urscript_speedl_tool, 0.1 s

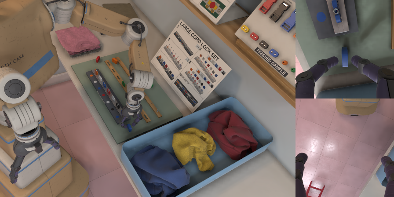R -211 803 413, 0 100 0, 63 0 77, 126, tips 0 -74 146, 0 74 147. L 76 1108 788, 0 100 0, 93 0 37, 22, tips 0 20 146, 0 -19 147. Base. Camera 1153, 11 75 65, 99 -14 0

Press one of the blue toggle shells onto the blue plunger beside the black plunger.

speedl(in_tool([0.000, 0.000, 0.000, 0.00, 0.00, 0.00]), a=5) # right
rq_move(0) # right
set_thumb([0.000, 0.000, 0.000]) # right
set_index([0.000, 0.000, 0.000]) # right
speedl(in_tool([-0.005, -0.004, 0.024, 0.00, 0.00, 0.00]), a=5) # left
rq_move(210) # left
set_thumb([0.000, 0.000, 0.000]) # left
set_index([0.000, 0.000, 0.000]) # left
set_base([0.000, 0.000, 0.00])
